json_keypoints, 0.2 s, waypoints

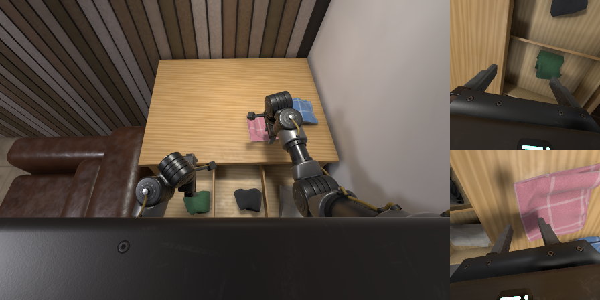R 566 -189 863, 4 -6 -100, 99 12 3, 53. L 369 113 891, 26 -7 -96, -96 -2 -26, 110. Base. Head 0 62. Camera 115 0 1578, 47 0 -88, 0 -100 0
{"right": {"points": [560.7, -181.7, 983.0, 529.4, -193.2, 862.1, 601.8, -184.4, 864.6]}, "left": {"points": [336.8, 121.0, 1006.8, 306.1, 111.6, 874.2, 431.1, 113.8, 908.5]}, "base": [0.0, 0.0, 0.000], "head": [0.000, 1.082]}

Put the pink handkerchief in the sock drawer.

{"right": {"points": [564.0, -181.7, 977.9, 531.6, -192.9, 857.3, 604.1, -184.7, 859.1]}, "left": {"points": [336.7, 120.9, 1006.9, 306.0, 111.5, 874.3, 431.0, 113.6, 908.6]}}
